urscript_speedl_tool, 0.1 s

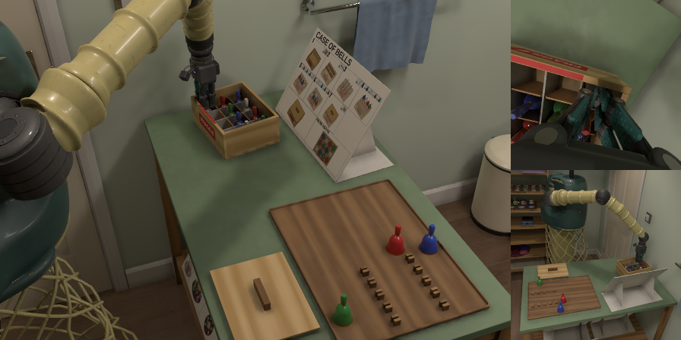R -196 1042 1663, 0 100 0, -46 0 89, 8. Base. Camera 1125, -2 62 78, 100 4 0

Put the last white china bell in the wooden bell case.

speedl(in_tool([0.000, 0.000, 0.000, 0.00, 0.00, 0.00]), a=5)
rq_move(208)
set_base([0.000, 0.000, 0.00])
